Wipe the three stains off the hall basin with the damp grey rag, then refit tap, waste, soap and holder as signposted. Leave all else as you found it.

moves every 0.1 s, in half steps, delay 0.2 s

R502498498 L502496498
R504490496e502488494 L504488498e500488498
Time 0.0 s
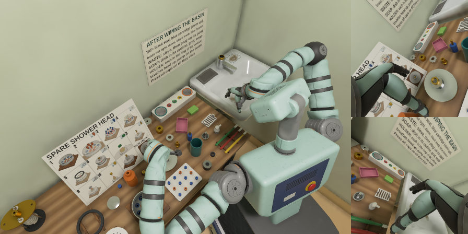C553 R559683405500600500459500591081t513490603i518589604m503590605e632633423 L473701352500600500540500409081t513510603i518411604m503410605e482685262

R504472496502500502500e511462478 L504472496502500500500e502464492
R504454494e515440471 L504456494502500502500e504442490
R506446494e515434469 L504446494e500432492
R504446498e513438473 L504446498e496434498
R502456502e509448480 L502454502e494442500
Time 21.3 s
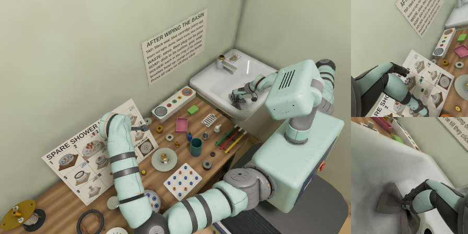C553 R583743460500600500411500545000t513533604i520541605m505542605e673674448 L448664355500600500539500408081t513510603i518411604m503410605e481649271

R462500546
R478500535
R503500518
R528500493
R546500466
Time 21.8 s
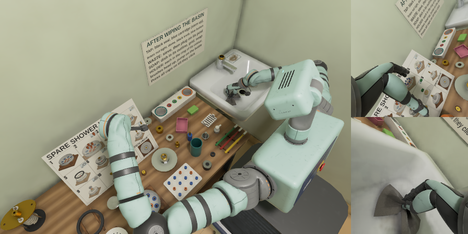C553 R576743470500600499411500545000t513532604i520541605m505542605e667678451 L448665355500600500539500408081t513510603i518411604m503410605e481649271

R550500456
R544500464
R529500485
R507502512
R485502533
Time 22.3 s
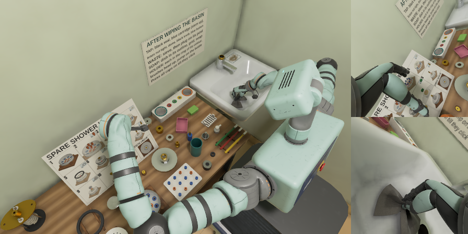C553 R585742463500600500411500545000t513533604i520541605m505542605e675672447 L448664355500600500539500408081t513510603i518411604m503410605e481649271

R464500548
R462500548
R478500539
R501500518
R524500491
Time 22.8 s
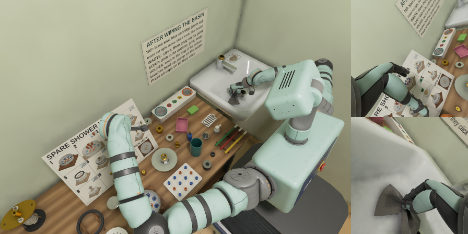C553 R580743473500600499411500545000t513532604i520541605m505542605e670676450 L448665355500600500539500408081t513510603i518411604m503410605e481649271

R541500470
R546500458
R540500460
R527500471
R517500485
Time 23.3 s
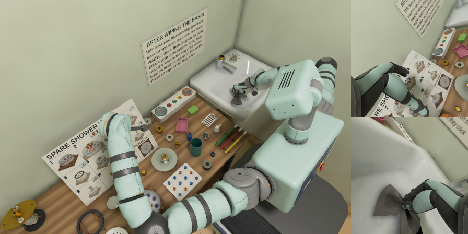C553 R587743468500600500411500545000t513533604i520541605m505542605e676669446 L448664355500600500539500408081t513510603i518411604m503410605e481649271

R506500492
hold
hold
R504480500
R506462506500502500500
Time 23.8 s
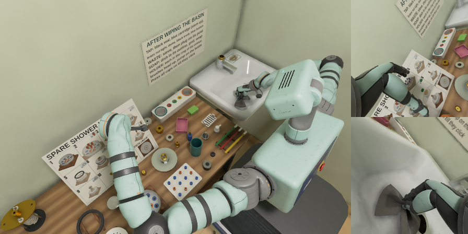C553 R590743465500600500411500545000t513533604i520541605m505542605e677667445 L448665355500600500539500408081t513510603i518411604m503410605e481649271

R511454523500510500500
R520458541500520500500
R529470559502528500500
R535482574502532500500
R537494578500536500500
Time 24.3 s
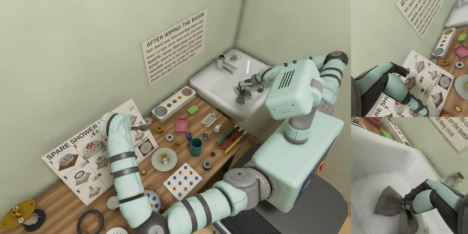C553 R592734470500600500415500552000t513532604i520541605m505542605e678660444 L448664355500600500539500408081t513510603i518411604m503410605e481649271

R539502578500536500500
R537512574502534500500
R531522563502530498500
R522532543500520498500
R513536525500512500500
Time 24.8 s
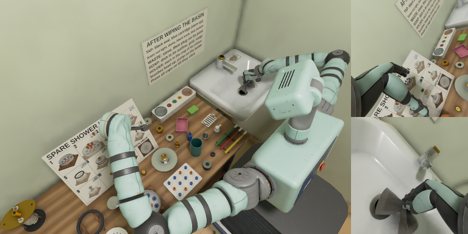C553 R603735493500600500438500578000t513533604i520541605m505542605e678661444 L448664355500600500539500408081t513510603i518411604m503410605e481649271

R506530510502506500500
R502518502
R500506498
hold
R502500498
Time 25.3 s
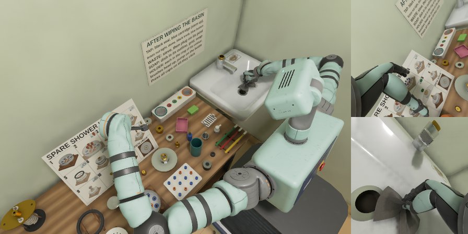C553 R605742498500600500444500583000t513533604i520541605m505542605e677667446 L448664355500600500539500408081t513510603i518411604m503410605e481649271

hold
hold
R504498496
R519500481
R534500463
R544500454
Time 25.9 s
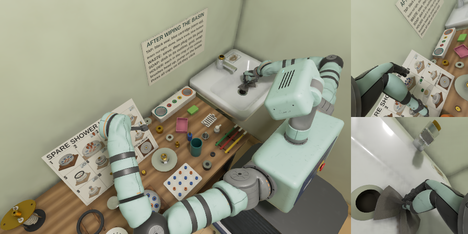C553 R606742497500600500444500583000t513533604i520541605m505542605e678665445 L448665355500600500539500408081t513510603i518411604m503410605e481649271

R546500454
R537500476
R520502501
R493502526
R470502543
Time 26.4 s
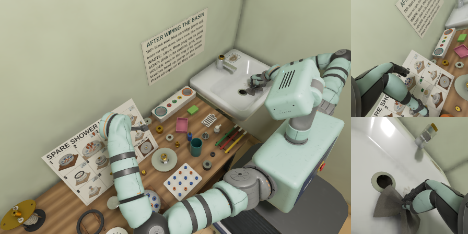C553 R615742489500600501444500583000t513533604i520541605m505542605e682656441 L448664355500600500539500408081t513510603i518411604m503410605e481649271

R462502546
R466502541
R491502524
R518500505
R537500480
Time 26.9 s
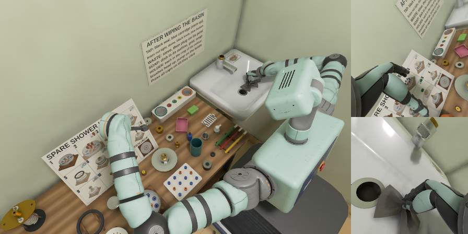C553 R609743499500600500444500583000t513533604i520541605m505542605e678665445 L448665355500600500539500408081t513510603i518411604m503410605e481649271

R548500458
R548500458
R539502472
R518502497
R497500522
